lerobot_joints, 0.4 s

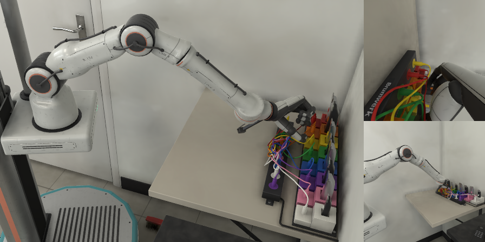R joints 13 56 72 -56 -35 -3, 957 -103 69, 76 -32 -56, 47 87 13, 30, tips 24 31 154, 23 104 156, 9 61 105, -14 57 93, -31 56 83. Torso joints 525. Base. Camera 391 -1119 919, 8 79 -61, 100 -9 2
{"j1.pos": 12.6, "j2.pos": 55.9, "j3.pos": 72.2, "j4.pos": -55.9, "j5.pos": -35.0, "j6.pos": -2.6, "grip.pos": 22, "thumb_x.pos": 24.1, "thumb_y.pos": 31.3, "thumb_z.pos": 154.4, "index_x.pos": 23.1, "index_y.pos": 104.1, "index_z.pos": 155.7, "middle_x.pos": 8.6, "middle_y.pos": 61.4, "middle_z.pos": 105.4, "ring_x.pos": -13.8, "ring_y.pos": 56.8, "ring_z.pos": 93.4, "little_x.pos": -30.6, "little_y.pos": 55.9, "little_z.pos": 83.0, "t1.pos": 524.7, "forward.pos": 0.0, "left.pos": 0.0, "turn_left.pos": 0.0}

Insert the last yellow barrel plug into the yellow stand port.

{"j1.pos": 11.9, "j2.pos": 46.0, "j3.pos": 83.3, "j4.pos": -54.0, "j5.pos": -34.7, "j6.pos": -4.5, "grip.pos": 4, "thumb_x.pos": 23.1, "thumb_y.pos": 36.0, "thumb_z.pos": 154.2, "index_x.pos": 23.5, "index_y.pos": 97.6, "index_z.pos": 156.4, "middle_x.pos": 8.7, "middle_y.pos": 61.5, "middle_z.pos": 105.3, "ring_x.pos": -13.8, "ring_y.pos": 57.4, "ring_z.pos": 93.8, "little_x.pos": -30.2, "little_y.pos": 55.0, "little_z.pos": 84.6, "t1.pos": 524.7, "forward.pos": 0.0, "left.pos": -0.1, "turn_left.pos": 0.0}
